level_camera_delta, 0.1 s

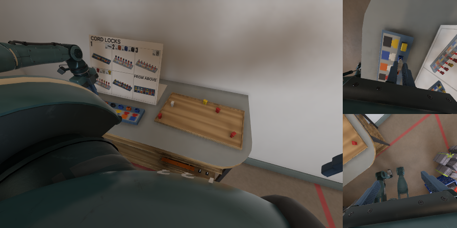R 336 250 51, 0 100 0, 77 0 -64, 110. L -387 436 523, 1 100 0, 27 0 96, 13. Base. Head 40 48. Camera 1282, 0 74 67, 100 0 0

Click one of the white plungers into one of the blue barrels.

R500500500 L499507501500500500487
